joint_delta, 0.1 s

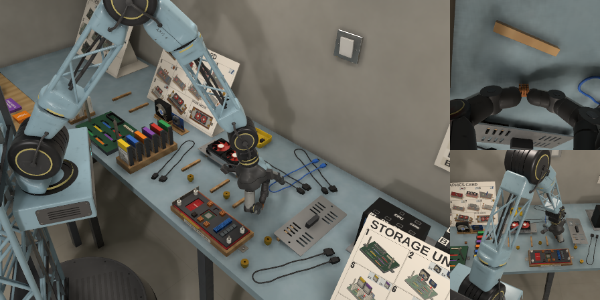R joints 10 32 -2 120 -3 14 -56, 664 -138 22, 23 -8 -97, 66 74 9, 6, tips 0 -17 158, 30 114 166, 0 13 161, -30 112 167. Torso joints 435. Base. Camera 275 -1038 983, 23 76 -61, 96 -28 0

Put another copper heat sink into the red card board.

R522494520490505531487494t500502498i500496503m500497498r500498502 B500500500
